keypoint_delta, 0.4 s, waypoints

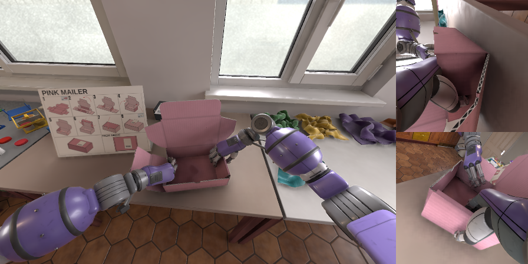R 103 475 316, -10 99 -1, -99 -10 -12, 29, tips 15 35 124, 21 78 126, 4 78 125, -13 77 122. L -120 469 301, 0 55 83, -100 1 0, 0, tips 15 -38 123, 22 -50 126, 6 -49 125, -13 -48 121. Base. Head 0 43. Camera 1307, 0 68 73, 100 0 0

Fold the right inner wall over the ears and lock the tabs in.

R499499501494500498507502500t500505499i500497499m500498500r500499500 L498507501499496501499497501t503470485i497523488m499508495r501503498
